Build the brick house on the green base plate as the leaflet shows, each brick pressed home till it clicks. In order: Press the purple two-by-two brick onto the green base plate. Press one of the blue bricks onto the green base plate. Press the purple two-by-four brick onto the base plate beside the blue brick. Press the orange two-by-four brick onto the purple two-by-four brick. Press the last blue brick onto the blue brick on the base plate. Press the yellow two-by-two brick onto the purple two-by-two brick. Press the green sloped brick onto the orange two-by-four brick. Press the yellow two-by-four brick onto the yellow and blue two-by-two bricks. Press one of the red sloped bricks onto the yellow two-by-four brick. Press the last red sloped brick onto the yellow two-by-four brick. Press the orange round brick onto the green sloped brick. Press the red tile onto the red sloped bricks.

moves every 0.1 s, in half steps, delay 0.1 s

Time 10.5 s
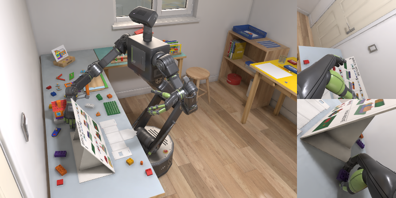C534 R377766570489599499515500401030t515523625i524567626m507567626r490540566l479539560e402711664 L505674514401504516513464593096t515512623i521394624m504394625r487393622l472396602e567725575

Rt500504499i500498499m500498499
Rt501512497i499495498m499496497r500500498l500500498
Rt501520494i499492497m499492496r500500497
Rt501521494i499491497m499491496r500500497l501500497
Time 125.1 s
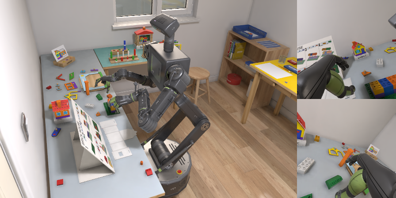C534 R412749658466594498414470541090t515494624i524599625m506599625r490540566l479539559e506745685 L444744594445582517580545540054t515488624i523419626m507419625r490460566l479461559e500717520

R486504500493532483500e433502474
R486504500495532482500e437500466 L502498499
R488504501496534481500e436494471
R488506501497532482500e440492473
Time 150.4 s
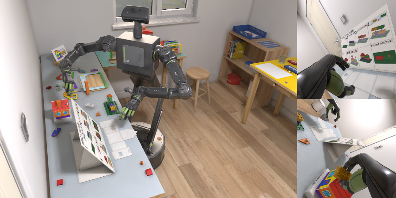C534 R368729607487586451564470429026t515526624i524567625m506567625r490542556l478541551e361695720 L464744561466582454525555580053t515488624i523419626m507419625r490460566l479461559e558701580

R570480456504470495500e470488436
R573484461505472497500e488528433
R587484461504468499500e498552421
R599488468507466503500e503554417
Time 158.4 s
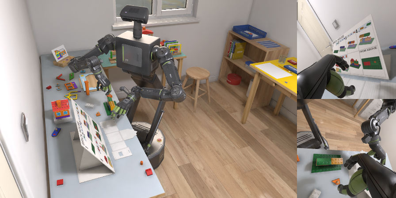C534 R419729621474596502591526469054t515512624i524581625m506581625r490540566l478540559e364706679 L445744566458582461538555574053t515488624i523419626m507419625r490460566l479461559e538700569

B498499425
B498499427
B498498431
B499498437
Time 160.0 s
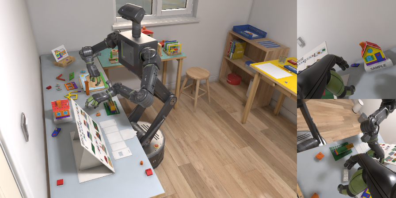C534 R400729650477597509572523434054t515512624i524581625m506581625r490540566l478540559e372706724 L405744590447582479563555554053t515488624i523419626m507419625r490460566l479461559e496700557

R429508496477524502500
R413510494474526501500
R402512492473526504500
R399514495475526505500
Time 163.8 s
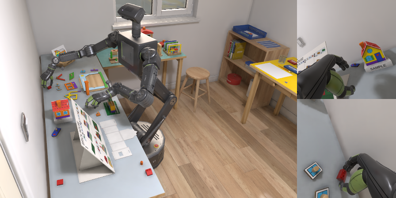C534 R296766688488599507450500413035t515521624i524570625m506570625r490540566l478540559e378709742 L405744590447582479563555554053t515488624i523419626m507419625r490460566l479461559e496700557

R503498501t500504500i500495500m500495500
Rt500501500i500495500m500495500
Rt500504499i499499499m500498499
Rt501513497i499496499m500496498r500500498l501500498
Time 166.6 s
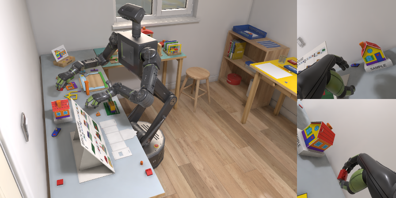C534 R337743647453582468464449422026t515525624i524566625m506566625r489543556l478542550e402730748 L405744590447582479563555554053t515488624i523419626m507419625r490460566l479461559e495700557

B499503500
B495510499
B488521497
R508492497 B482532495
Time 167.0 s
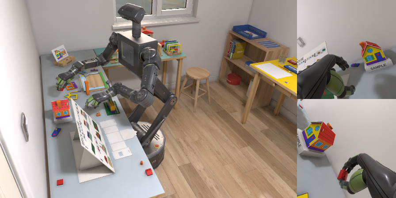C534 R338744647453582468463449422026t515525624i524566625m506566625r489543556l478542550e404730747 L406744590447582479564555554053t515488624i523419626m507419625r490460566l479461559e497700557

B477541494
R508494497 B474548493
B471553492
B470557492
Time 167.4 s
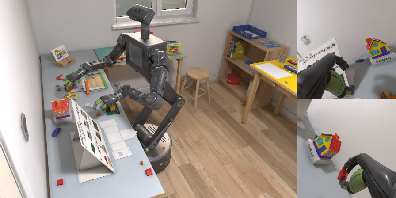C534 R359743640452582469462449423026t515525624i524566625m506566625r489543556l478542550e429730738 L425744582446582480564555553053t515488624i523419626m507419625r490460566l479461559e518700545

B469557492
B470555492
B473550493
B476545494
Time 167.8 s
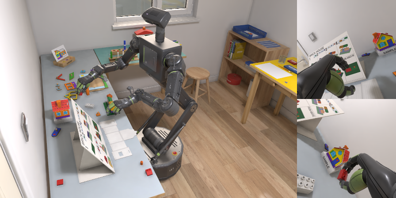C534 R380743632451582470460449424026t515525624i524566625m506566625r489543556l478542550e448730730 L445744572446582482566555552053t515488624i523419626m507419625r490460566l479461559e534700536

B480536495
B486526496
B492516497
hold
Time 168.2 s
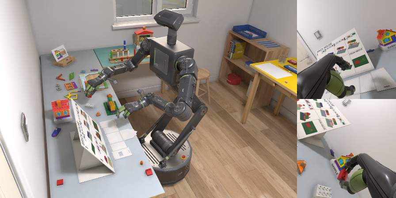C534 R397743625450582471459449424026t515525624i524566625m506566625r489543556l478542550e468730722 L461744564445582483566555551054t515488624i523419626m507419625r490460566l479461559e549700527

hold
hold
hold
hold
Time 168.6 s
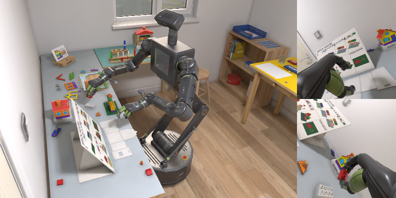C534 R396744626451582471459449424026t515525624i524566625m506566625r489543556l478542550e467730722 L460744565446582482567555550053t515488624i523419626m507419625r490460566l479461559e549700527

hold
hold
hold
R507500500495502506500
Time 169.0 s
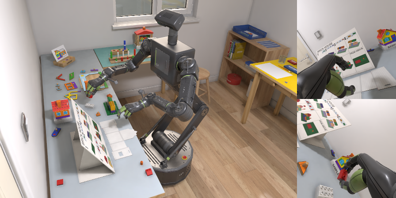C534 R397743626451582471459449424026t515525624i524566625m506566625r489543556l478542550e468730722 L461744565445582483567555550053t515488624i523419626m507419625r490460566l479461559e549700527

R516500501486506512500
R527500501480510514500
R536500499478512510500
R544500496487516495500
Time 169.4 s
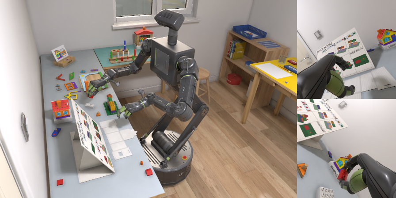C534 R401743625443575466459438433026t515525624i524566625m506566625r489543556l478542550e482738719 L461744565446582483567555550053t515488624i523419626m507419625r490460566l479461559e549700527

R545498495495518479500
R546494492502518472500
R547496494507518468500
R546496492512518468500
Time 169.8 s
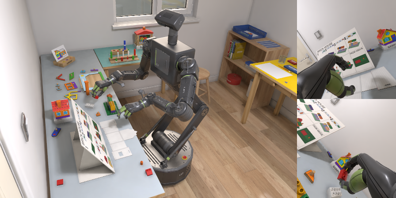C534 R409743624449580469445442440026t515525624i524566625m506566625r489543556l478542550e490742712 L461744565446582483567555550053t515488624i523419626m507419625r490460566l479461559e549700527

R543496492514516468500
R543494492514518468500e489508442
R543496492516520470500e472500453
R543496492518520473500e457494462
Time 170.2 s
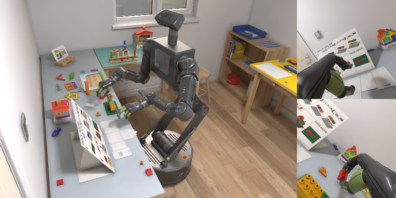C534 R420743623469594484424465446026t515525624i524566625m506566625r489543556l478542550e489745697 L461744564446582483567555550053t515488624i523419626m507419625r490460566l479461559e549700527

R544496494519522475500e448490463
R544498494520524476500e445488460
R543500495521524478500e450486457
R535508495519520482500e471490455
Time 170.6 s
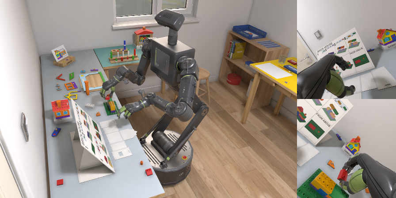C534 R429743622483599499412484455026t515525624i524566625m506566625r489543556l478542550e481743691 L461744564446582483567555550053t515488624i523419626m507419625r490460566l479461559e549700527

R524516496517516486500e493496461
R514518500511510492500
R507512500505504497500
R501508502
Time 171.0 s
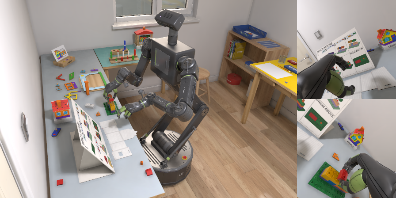C534 R435746621494599512406498465026t515525624i524566625m506566625r489543556l478542550e477742684 L461744564445582483567555550053t515488624i523419626m507419625r490460566l479461559e549700527

R499502503
hold
hold
hold
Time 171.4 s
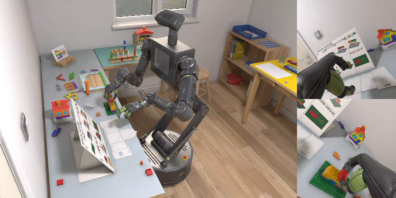C534 R435747621494599513406499465026t515525624i524566625m506566625r489543556l478542550e478742684 L461744564446582483567555550053t515488624i523419626m507419625r490460566l479461559e549700527

Rt503520495i498489497
hold
R499498503
hold
hold
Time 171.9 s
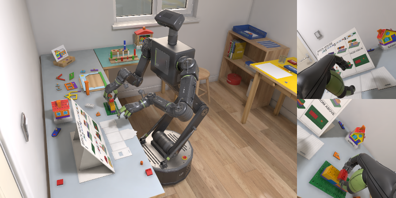C534 R435747621494599513406499465026t516525624i524566625m506566625r489543556l478542550e478742684 L461744564446582483567555550053t515488624i523419626m507419625r490460566l479461559e549700527

hold
R503500501500498500500
R502504499
R502504499500498500500
R502504499499498498500
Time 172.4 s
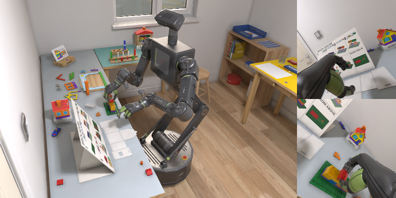C534 R435748621494599513407499464026t516525624i524566625m506566625r489543556l478542550e478742685 L461744564446582483567555550053t515488624i523419626m507419625r490460566l479461559e549700527

R503504501
R503504501
R501504502
R501504502t501520495
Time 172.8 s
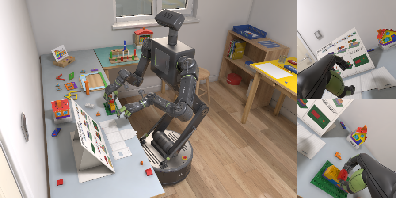C534 R435749621495599512407500463026t516525624i524566625m506566625r489543556l478542550e479743685 L461744564446582483567555550053t515488624i523419626m507419625r490460566l479461559e549700527

R501504502
R501504502
hold
hold
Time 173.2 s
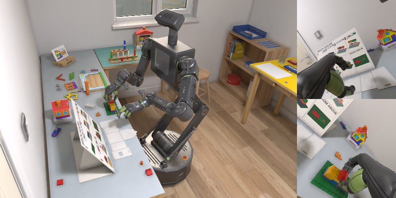C534 R435749620494599512407499464026t516524624i523566625m506565625r489543556l478542550e479743685 L461744564445582483567555550053t515488624i523419626m507419625r490460566l479461559e549700527

R501508504496500498500t502530490i498485495m500486495l500500501e497500514
R501512504493500497500t503535486i498482494m499484493e495500525
R501514504493498497500t503536486m499484493e493498525
R499516503l501500500e492498520
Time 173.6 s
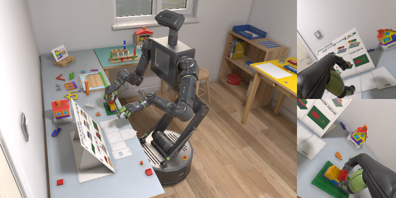C534 R435750621495600509407499464025t516525624i524565625m506565625r489543556l478542551e478743687 L461744564445582483567555550053t515488624i523419626m507419625r490460566l479461559e549700527

R499516503e497498514
R501520502502500499500e504500509
hold
hold
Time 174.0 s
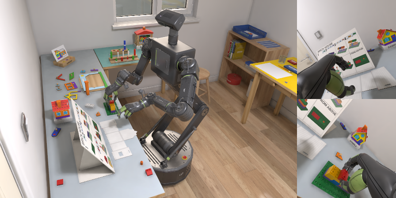C534 R435751621495600507407498463025t515525624i524565625m506565625r489543556l478542551e477742689 L462744565445582482566555550053t515488624i523419626m507419625r490460566l479461559e549700527

hold
Le509512503
Le525532512
L498498501e537546518
Le538550523
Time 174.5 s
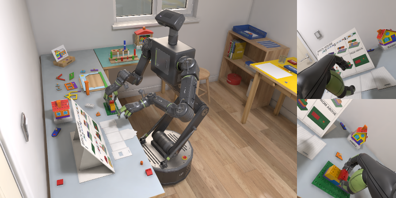C534 R435751621495600508407498463025t515525624i524565625m506565625r489543556l478542551e477742689 L462744565446582483567555550053t515488624i523419626m507419625r490460566l479461559e554706529

Le537550525
Le538550530
L497498499e536550534
Le533550538
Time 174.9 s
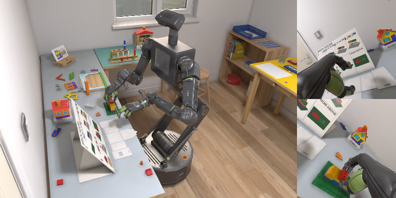C534 R435751621495600508407498463025t515525624i524565625m506565625r489543556l478542551e477742689 L462744565446582483567555550053t515488624i523419626m507419625r490460566l479461559e562717535

Le531548542
L497498499e531546544
Le528546551
L497500499e527548557
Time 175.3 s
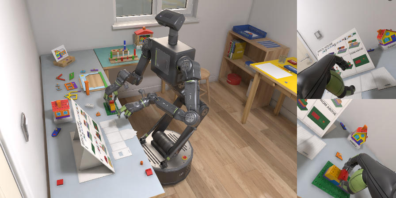C534 R435751621495600508407498463025t515525624i524565625m506565625r489543556l478542551e477742689 L462743565446582483567555550053t515488624i523419626m507419625r490460566l479461559e567724541

L497500499499498503500e524546559
L497500499e517530542
L497500499500500500500e506512520
hold
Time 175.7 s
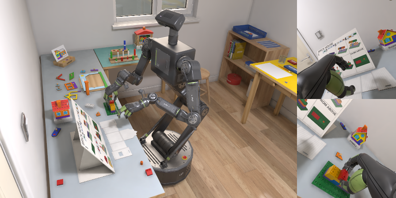C534 R435751621495600507407498463025t515525624i524565625m506565625r489543556l478542551e477742689 L462744565445582482566555551053t515488624i523419626m507419625r490460566l479461559e572733552

L497500499
hold
Rt503529490i498486496m500486495 L499500498t500502500i500498500m500498500
R499514503t501512497i499495498m500495498 L502500492501496502500
R501510502t500499500i500501500m500501500 L506498481501494504500
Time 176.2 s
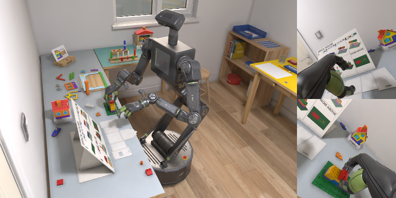C534 R435751621495600508407498463026t515525624i524565625m506565625r489543556l478542551e477742689 L462744564445582482566555550055t515489624i523418626m507418625r490460566l479461559e572733553

R501504502t500497500i500503500m499503500 L515496465499488506500
R501496502t500496500i500505500m500505500 L523496450498482504500
R501480504t500487500i500515500m500515500r500499502l500500502 L534496430494474502500e525490495
R500464507497500502500t500489500i500513500r500498506l501498505 L539496417492470498500e522488490
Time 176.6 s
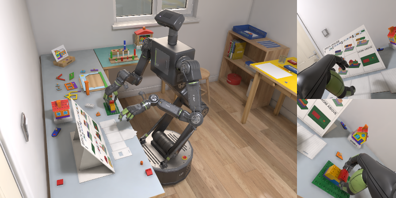C534 R435750621496600508407500463035t515520624i524570625m506570625r489543556l478542551e477742689 L465743555445580476559558557057t515490624i523417626m507417625r490460566l479461559e576733553

R495460518490500510500t500494500i500508500m500508500r500499504l501497505 L539500412492472489500e513484481
R488464535483500517500r500499507l501498505 L536502414495476479500e505478472
R479478558477498523500l500500503 L530502413499482471500e498468462
R475492576475498527500l500500502 L527506416504488468500e498460455
